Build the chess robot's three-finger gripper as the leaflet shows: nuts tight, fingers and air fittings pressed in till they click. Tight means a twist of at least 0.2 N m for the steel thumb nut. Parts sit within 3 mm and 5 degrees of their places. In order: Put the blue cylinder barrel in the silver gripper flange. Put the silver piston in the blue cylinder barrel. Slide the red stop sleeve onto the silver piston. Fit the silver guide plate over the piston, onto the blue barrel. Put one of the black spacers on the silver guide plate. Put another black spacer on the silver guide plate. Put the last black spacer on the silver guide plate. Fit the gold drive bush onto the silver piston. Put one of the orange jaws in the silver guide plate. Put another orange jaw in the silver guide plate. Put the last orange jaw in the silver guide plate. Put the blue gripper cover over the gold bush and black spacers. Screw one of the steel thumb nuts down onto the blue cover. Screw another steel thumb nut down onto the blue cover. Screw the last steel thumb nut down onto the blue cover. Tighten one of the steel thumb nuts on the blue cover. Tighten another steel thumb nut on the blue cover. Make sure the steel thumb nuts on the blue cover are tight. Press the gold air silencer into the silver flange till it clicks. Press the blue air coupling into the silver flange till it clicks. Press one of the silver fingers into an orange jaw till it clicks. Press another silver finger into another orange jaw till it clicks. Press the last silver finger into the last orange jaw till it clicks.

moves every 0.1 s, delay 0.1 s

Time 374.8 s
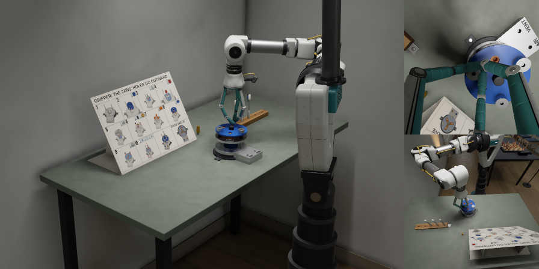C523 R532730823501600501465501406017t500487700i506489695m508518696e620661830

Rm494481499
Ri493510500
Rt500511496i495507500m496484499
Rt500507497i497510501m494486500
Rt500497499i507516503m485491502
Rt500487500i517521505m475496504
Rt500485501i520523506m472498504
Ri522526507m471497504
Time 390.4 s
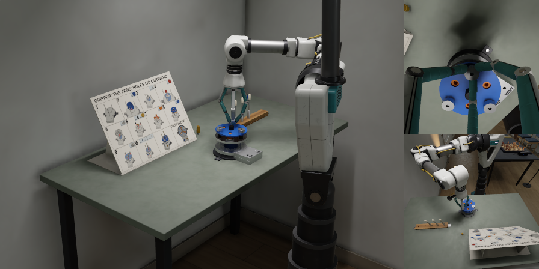C523 R532730822500600500581500442016t500486697i513504697m488510698e620660830

R500498498500509500500i465493485m529474484
R500498498500513500500t501525490i460491481m533471480
R500498498501516500500t501528488i456489477m537469476
R500498498501517500500t501532486i451487474m541465472
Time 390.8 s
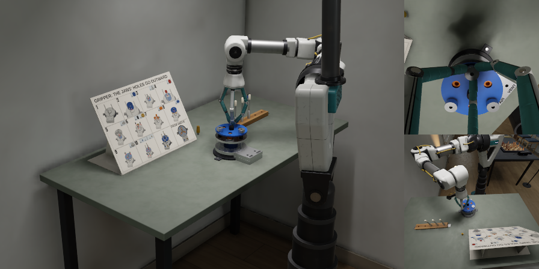C523 R532730822500600500575500434016t500486697i514504698m488511698e620660830

R500498498500514500500i451489474m540464472
R501498498500511501500i450490474m539462472
R501498498500508501500i450492474m537461472
R501498497500507500500t501531487i449493474m536460473
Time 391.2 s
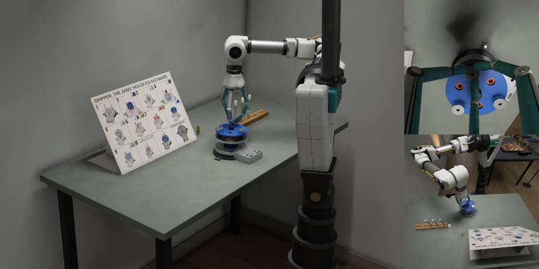C523 R532730822500600500563500423016t500487697i514502697m490513698e620660830

R500498497500506500500
R500498497500506500500t501531486i449495474m535458472
R500498497500506500500t501531486i449496474m535457472
R500498497500507500500t501531487i449497475m534456472
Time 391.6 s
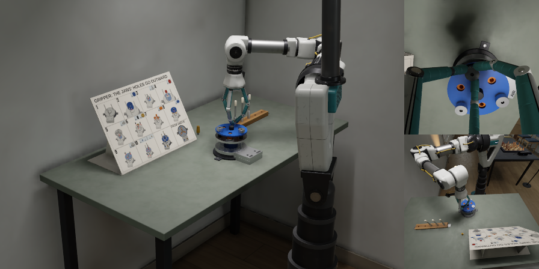C523 R532730822499600500558500418016t500487697i513502697m490513698e621660830

R500498498500498500500t501531487i449498475m534455472
Rt501531487i448499475m533454472
hold
Rt501531487i448500475m533454471
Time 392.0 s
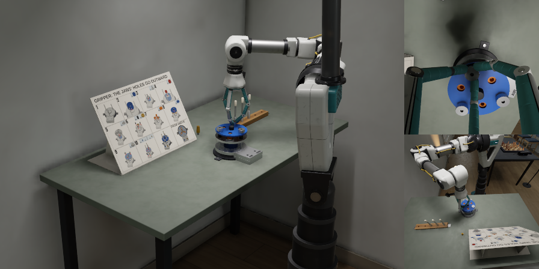C523 R532730822499600500557500418016t500487697i513502697m489512698e621660830

hold
Rt501516494i472499489m520475488
Rt500501500i500500501m500500501
R499493498t500499500i501500500m499500500
R499483499t500499500i501501500m498500500
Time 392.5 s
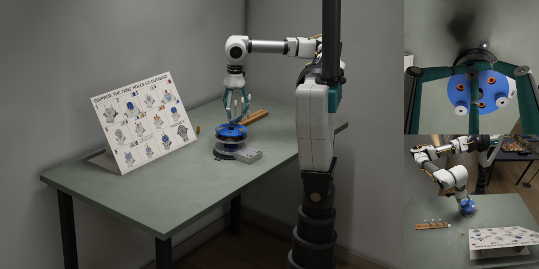C523 R532730822499600500558500419017t500486697i514502698m489513698e621660830

R492477506500497499500t500499499i500502499m498500499
R479476518500491499500t500498500i500502500m498501500
R465484530500484499500t500495501i504505501m495500501
R456494539500478500500t500494502i504506501m494499501
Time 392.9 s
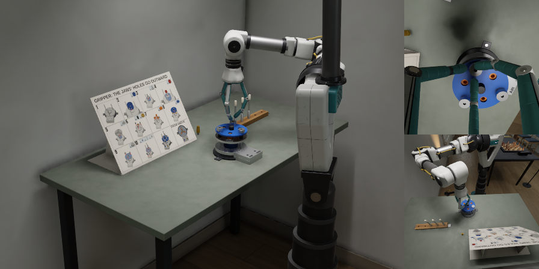C523 R529724824500600500561500421022t500484697i516504698m486514698e617664830

R452500543501474500500t500495502i504506501e447527498
R451503544501472500500t500497501i502504501m497499500e447515497
R450505545502472500500e446507496
R451508545502474500500t500499500
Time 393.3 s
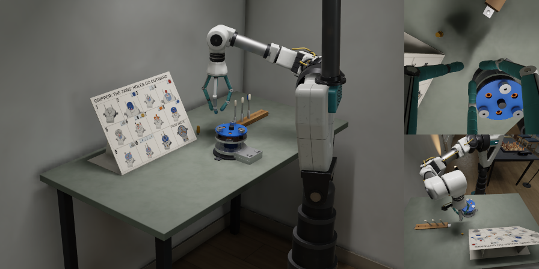C523 R514724839500600499580499441033t500478699i520510699m481512699e599675830

R459519538502479501500i500501500
R472535526502486501500
R486545513502492501500
R496545505
